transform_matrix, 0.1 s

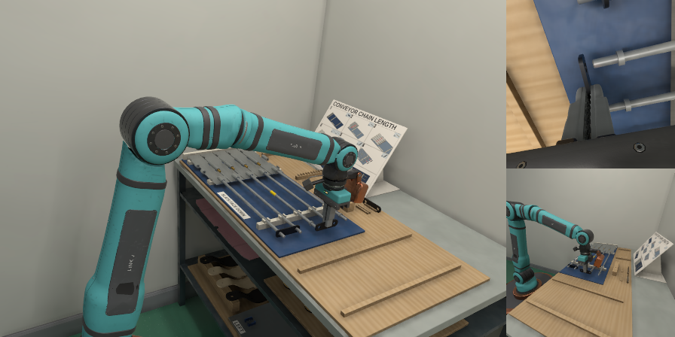R 673 270 63, 0 0 -100, -38 92 0, 3. Camera 266 -774 705, 14 90 -40, 99 -13 7
matrix: -0.923 -0.385 -0.002 0.673 -0.385 0.923 0.002 0.270 0.002 0.002 -1.000 0.063; gripper: 0.003

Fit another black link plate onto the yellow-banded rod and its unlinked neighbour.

matrix: -0.922 -0.387 -0.002 0.673 -0.387 0.922 0.001 0.269 0.001 0.002 -1.000 0.058; gripper: 0.000
